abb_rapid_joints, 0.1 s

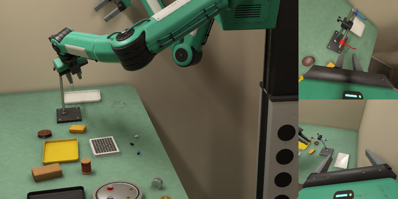R joints 16 0 36 127 34 -99 131, 547 -399 1201, 80 22 -55, 39 -90 20, 110. L joints 61 19 -78 75 -92 58 -16, 638 -50 1035, -2 -58 -81, -88 -37 29, 26. Torso joints 870. Camera 403 1699 1610, -2 -93 -36, -100 3 -3
T_ROB_R: MoveAbsJ [15.9,0.3,36.4,127.2,34.0,-99.2,130.8], vmax, fine, tool0;
T_ROB_R: g_MoveTo 110.0;
T_ROB_L: MoveAbsJ [61.3,18.8,-78.1,74.8,-91.6,57.7,-16.3], vmax, fine, tool0;
T_ROB_L: g_MoveTo 26.3;
Set_torso [870.0];

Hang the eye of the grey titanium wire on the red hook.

! wait
